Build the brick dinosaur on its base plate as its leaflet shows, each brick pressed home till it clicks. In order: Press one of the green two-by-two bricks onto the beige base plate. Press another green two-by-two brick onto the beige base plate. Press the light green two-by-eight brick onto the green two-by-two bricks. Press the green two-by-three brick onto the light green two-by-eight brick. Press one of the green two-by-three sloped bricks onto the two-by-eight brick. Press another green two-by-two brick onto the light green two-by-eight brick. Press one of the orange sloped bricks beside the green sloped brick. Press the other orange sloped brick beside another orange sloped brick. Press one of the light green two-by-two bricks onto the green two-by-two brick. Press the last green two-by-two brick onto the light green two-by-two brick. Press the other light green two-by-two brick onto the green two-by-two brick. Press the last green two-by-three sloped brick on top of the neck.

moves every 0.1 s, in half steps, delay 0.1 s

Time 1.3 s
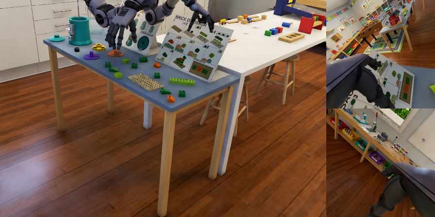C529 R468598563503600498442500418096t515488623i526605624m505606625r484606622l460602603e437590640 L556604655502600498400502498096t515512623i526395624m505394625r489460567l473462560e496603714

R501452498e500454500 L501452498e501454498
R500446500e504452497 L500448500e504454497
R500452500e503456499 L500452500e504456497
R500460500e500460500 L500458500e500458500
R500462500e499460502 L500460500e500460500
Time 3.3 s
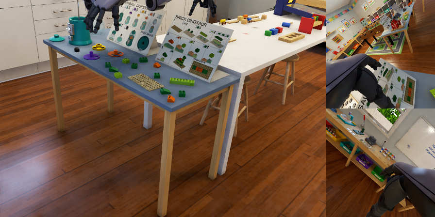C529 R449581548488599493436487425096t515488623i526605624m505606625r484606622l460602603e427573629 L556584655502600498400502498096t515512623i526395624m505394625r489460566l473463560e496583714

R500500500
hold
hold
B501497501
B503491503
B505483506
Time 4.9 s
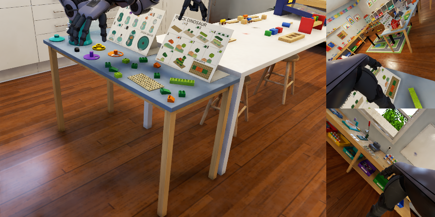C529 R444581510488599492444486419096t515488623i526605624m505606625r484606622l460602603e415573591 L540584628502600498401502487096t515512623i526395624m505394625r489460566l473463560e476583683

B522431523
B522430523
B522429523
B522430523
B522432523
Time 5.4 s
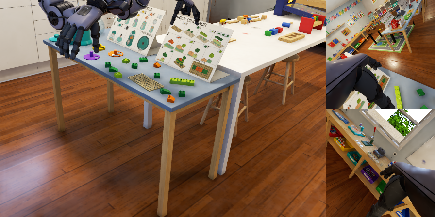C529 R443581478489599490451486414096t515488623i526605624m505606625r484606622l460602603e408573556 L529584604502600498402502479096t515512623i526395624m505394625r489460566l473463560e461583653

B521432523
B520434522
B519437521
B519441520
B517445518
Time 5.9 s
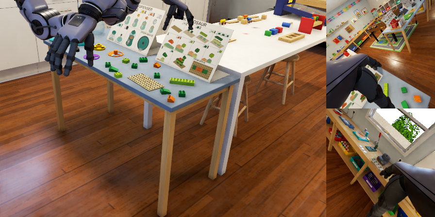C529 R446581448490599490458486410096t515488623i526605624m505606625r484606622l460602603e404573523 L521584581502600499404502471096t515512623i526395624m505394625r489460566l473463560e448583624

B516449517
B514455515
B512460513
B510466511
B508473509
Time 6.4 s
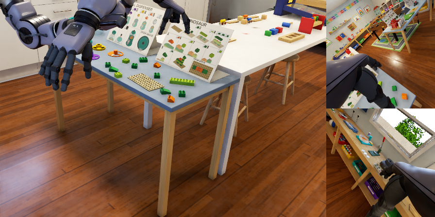C529 R449581428491599489463486408096t515488623i526605624m505606625r484606622l460602603e403573499 L516584564502600499406502465096t515512623i526395624m505394625r489460566l473463560e441583602

B506479507
B504486505
B502493502
hold
hold
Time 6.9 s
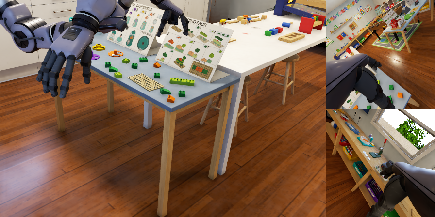C529 R450581421491599489465487407096t515488623i526605624m505606625r484606622l460602603e402573489 L515584559502600499407502463096t515512623i526395624m505394625r489460566l473463560e438583594

hold
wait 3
L504500502499498497500
L510502507498494495500
L516502513498488490500
L523502516498484486500
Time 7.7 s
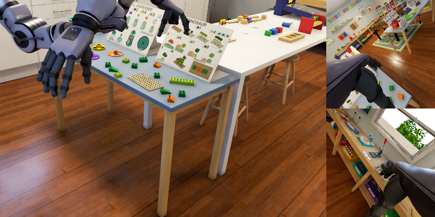C529 R450581421491599489465487407096t515488623i526605624m505606625r484606622l460602603e402573490 L516584560504600498408503462096t515512623i526395624m505394625r489460566l473463560e438584594

L529502519496482482500
L536500527494480477500
L539498533494476472500
L543498535494474468500
L547496539492474462500
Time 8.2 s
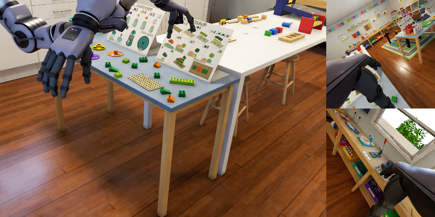C529 R450581421491599489465487407096t515488623i526605624m505606625r484606622l460602603e402573490 L525584566522597496418517446096t515512623i526395624m505394625r489460566l473463560e438585598

L548490542489474459500
L550486548488476453500
L548482547487478451500
L545476545486482448500
L543472544486486444500
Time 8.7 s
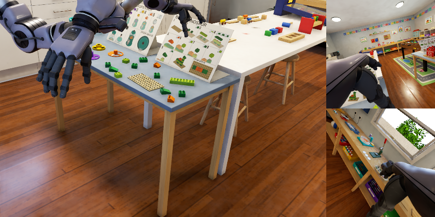C529 R450581421491599489465487407096t515488623i526605624m505606625r484606622l460602603e402573490 L539580577558581496443537426096t515512623i526395624m505394625r489460566l473463560e436587605

L538468539485494441500
L534466535483502440500
L527462527483508440500
L520464519484516443500
L512468508485526445500
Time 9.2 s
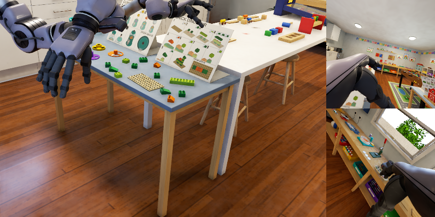C529 R450581421491599489465487407096t515488623i526605624m505606625r484606622l460602603e402573490 L551570587591540489469548418096t515512623i526395624m505394625r489460566l473463560e432589614

L504474500485536450500
L497484492488546458500
L492494485489552468500
L486508479493558479500
L480526474497566492500
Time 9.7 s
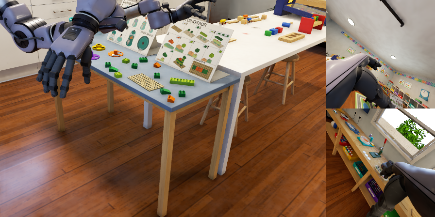C529 R450581421491599489465487407096t515488623i526605624m505606625r484606622l460602603e402573490 L551563584588498453461552424096t515512623i526395624m505394625r489460566l473463560e428589626

L474544476502566505500
L470564480505566521500
L468584493510560534500e489486553
L467598508514554547500
L463612524519544559500
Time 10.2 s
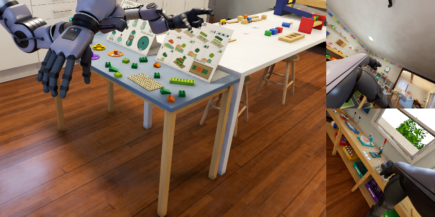C529 R450581421491599489465487407096t515488623i526605624m505606625r484606622l460602603e402573490 L543576577547505412421546460096t515512623i526395624m505394625r489460566l473463560e425587640

L464620545523532570500
L462622566528518574500
L461622586532504579500
L460614605534492580500
L462600620536478574500
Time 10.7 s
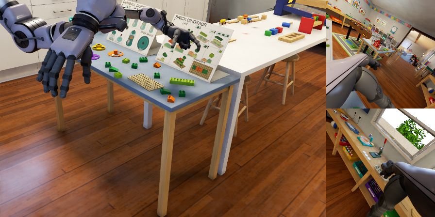C529 R450581421491599489465487407096t515488623i526605624m505606625r484606622l460602603e402573490 L531610591509543410401491486096t515512623i526395624m505394625r489460566l473463560e423581653

L460586632539468569500
L458572642542458564500
L460552646542452555500
L461534644544448547500
L462520642544446538500
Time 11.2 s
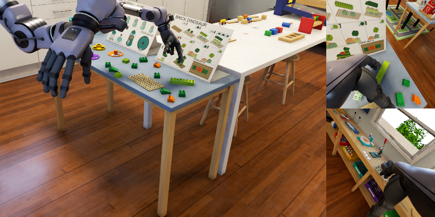C529 R450581421491599489465487407096t515488623i526605624m505606625r484606622l460602603e402573490 L520632628498573431432449447096t515512623i526395624m505394625r489460566l473463560e423574664

L462506638546446530500
L466492626543450522500
L467482615541452516500
L469476601538456510500
L473472589535460506500
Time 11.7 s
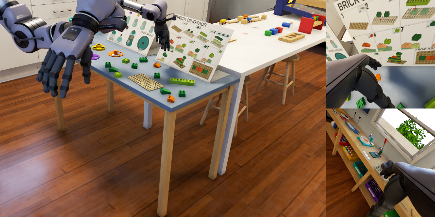C529 R450581421491599489465487407096t515488623i526605624m505606625r484606622l460602603e402573490 L511634665503594465481467408096t515512623i526395624m505394625r489460566l473463560e423568670

L476470575532466503500
L480470562529472501500
L483476547522478500500
L486480538518482500500
L492484525513488500500
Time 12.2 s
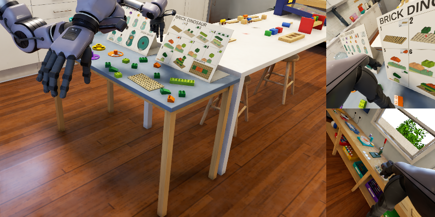C529 R450581421491599489465487407096t515488623i526605624m505606625r484606622l460602603e402573490 L505626686507600494511494401096t515512623i526395624m505394625r489460566l473463560e423564674

L496492512507492499500
L498498504
hold
hold
hold
L491492487t500497501i500503501m500503500
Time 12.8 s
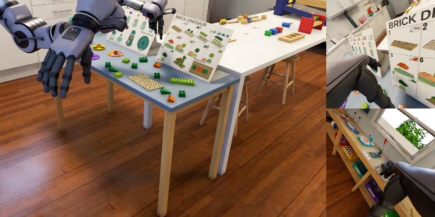C529 R450581421491599489465487407096t515488623i526605624m505606625r484606622l460602603e402573490 L504624690508600501518500402096t515512623i526395624m505394625r489460566l473463560e423563674

L480486472t500493501i499507501m500507500
L462488452t500490501i499510501m500510500
L447494433t500489500i499510500m500511500
L433500424t500490500i499509500m500511500
L427506427t500494501i500502500m500503500r500500499l500500499
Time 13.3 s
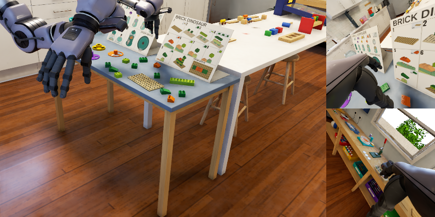C529 R450581421491599489465487407096t515488623i526605624m505606625r484606622l460602603e402573490 L496621681509600502518500402083t515502624i525405626m505404625r489460566l473463560e418561678

L422512436t500479500i499510500m500510499r500500497l500500498
L417516443499500502500t500498500i500501500m500502500r500500499l500499500
L412520453t500494500i500503500m500504500
L406524464t500507500m500499501r500500502l500500501
L403526478t500505499i500500499m500499500
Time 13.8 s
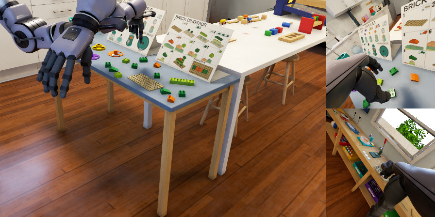C529 R450581421491599489465487407096t515488623i526605624m505606625r484606622l460602603e402573490 L475624664508600502518500402063t515490625i524412626m505413625r489460565l473462559e405565678

L403530487
L404534499i500499500
L405540506t500501500
L409546512
L417550514
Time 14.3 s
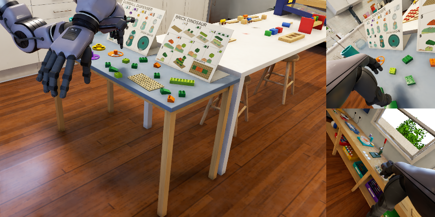C529 R450581421491599489465487407096t515488623i526605624m505606625r484606622l460602603e402573490 L450633662508600501518500402068t515495624i524412625m505412625r489460566l473463560e383565678

L432554515
L452556511
L472548506502502501500
L490530502
L500514500500500500500
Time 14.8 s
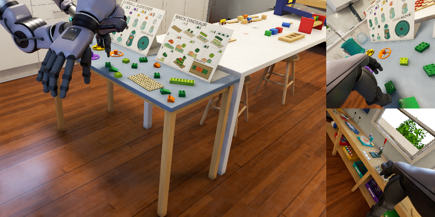C529 R450581421491599489465487407096t515488623i526605624m505606625r484606622l460602603e402573490 L434646665508600502517500401068t515495624i524412626m505412625r489460566l473463560e366568671

L502504501
hold
hold
L498514504t500497500i500501500m500502500
L496528507t500494500i500504500m500505500
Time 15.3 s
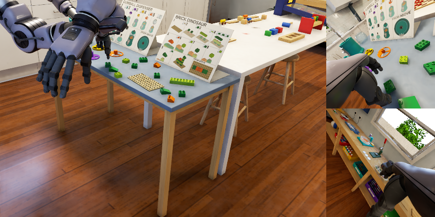C529 R450581421491599489465487407096t515488623i526605624m505606625r484606622l460602603e402573490 L434649666508600502517500401068t515495624i524412626m505412625r489460566l473463560e365569669

L496540507
L496544507499498497500t500495500i500504500m500505500
L498542504t500496500i500505500m500505500
L497536501500500500500t500496500m500505500
L500528500t500496500i500505500m500505500
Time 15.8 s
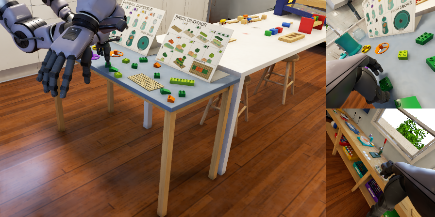C529 R450581421491599489465487407096t515488623i526605624m505606625r484606622l460602603e402573490 L433659667508600501518500402054t515487624i524418626m505419625r489460566l473463560e364574664

L500518500t500496500i500505500m500505500
L499508502t500496500i500505500m500505500
Lt500496500i500505500m500505500
Lt500496500i499506500m500505500
Lt500496500i499506500m500505500
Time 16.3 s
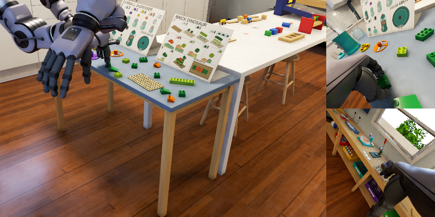C529 R450581421491599489465487407096t515488623i526605624m505606625r484606622l460602603e402573490 L433662667508600501517500402041t515482624i523425626m505427625r489460566l473463560e364576661

Lt500496500i499506500m500505500
Lt500496500i499506500m500505500
Lt500496500i499506500m500505500
Lt500499500i499506500m500505500
Lt500495499i500503499m500502499
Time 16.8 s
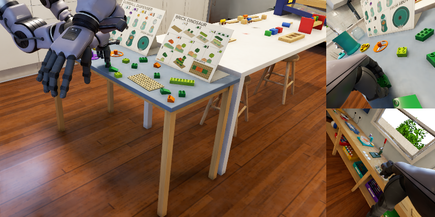C529 R450581421491599489465487407096t515488623i526605624m505606625r484606622l460602603e402573490 L433662667508600501517500402029t515478625i522434626m505434626r489460566l473463560e364576661

L501496498t501485497i500507498m500505498r500500497l500500498
L504484496500504500500t502475493i499510496m500509496
L512470490500508500500t502474492i499512496m500511495r500500497l500500497
L531462473500518500500t503473492i499514496m500513495r500500497
L556462452500530500500t503474492r500500497l500500498
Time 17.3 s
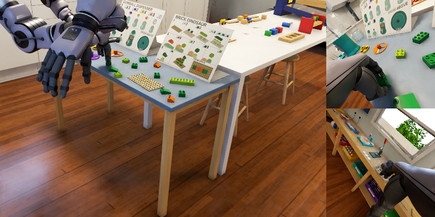C529 R450581421491599489465487407096t515488623i526605624m505606625r484606622l460602603e402573490 L435658666508600501513500401026t515475624i522434625m505434625r489460563l473463557e364575663

L569468438500536500500r500500497l500500498
L574474434500536500500r500500497l500500498
L574480434500536500500
L574484434500536500500r500499497l500499498
L574488434499536497500
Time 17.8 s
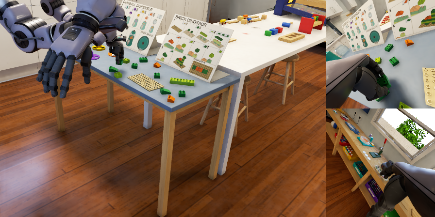C529 R450581421491599489465486407096t515488623i526605624m505606625r484606622l460602603e402573490 L453650649507600499481500402026t515476624i522435626m505435625r489460559l473463554e369583653

L576490433499536497500
L574492434500536500500r500499499l500499498
L576496433500536500500
L576500433498536499500
L576502433498536499500
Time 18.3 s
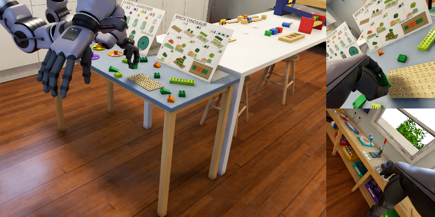C529 R450581421491599489465486407096t515488623i526605624m505606625r484606622l460602603e402573490 L473649631507600496449500414026t515476624i522435626m505435625r488458556l472461551e378592638

L574508434498536499500
L574514434499536497500
L560526447501532498500
L544536462500526500500
L523536480498516499500
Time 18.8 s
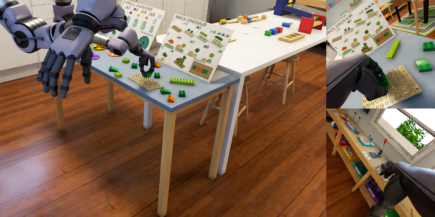C529 R450581421491599489465486407096t515488623i526605624m505606625r484606622l460602603e402573490 L491653615505600495425500434026t515476624i522435626m505435625r488458556l472461551e391597625

L506530492
L498518499498502499500
L497508501
hold
hold
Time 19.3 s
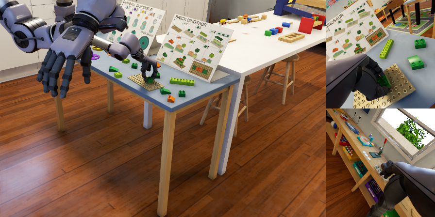C529 R450581421491599489465487407096t515488623i526605624m505606625r484606622l460602603e402573490 L493658613505600493421500438026t515476624i522435626m505435625r488458556l472461551e393597623

hold
hold
L502502501501500498500
L504504502
L502506501501500498500
hold
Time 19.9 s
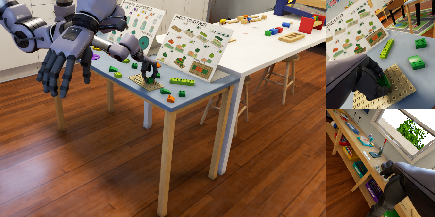C529 R450581421491599489465487407096t515488623i526605624m505606625r484606622l460602603e402573490 L494659613506600494422501438026t515476624i522435626m505435625r488458556l472461551e393597623

L500504500
L500504500
L500504500
L500506500
L500508500
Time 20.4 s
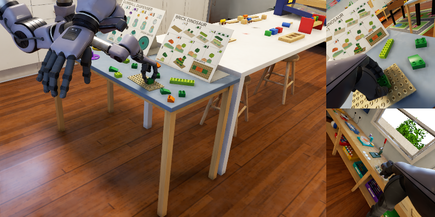C529 R450581421491599489465487407096t515488623i526605624m505606625r484606622l460602603e402573490 L494660613506600494422501438026t515476624i522435626m505435625r488458556l472461551e393597623

L500510500
L500514500
L498516499
L498516499t504474492m500511496r500499499l500499499
L498518499
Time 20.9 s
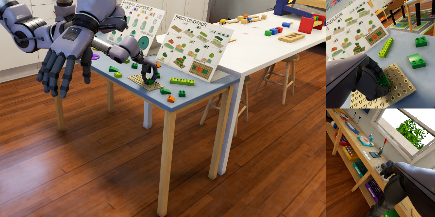C529 R450581421491599489465487407096t515488623i526605624m505606625r484606622l460602603e402573490 L494661613507600494422501438026t515476624i522435626m505435625r488458556l472461551e394597623

L498500499t503473492m500511496
hold
hold
hold
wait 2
Lt502480495i499510497m500509497
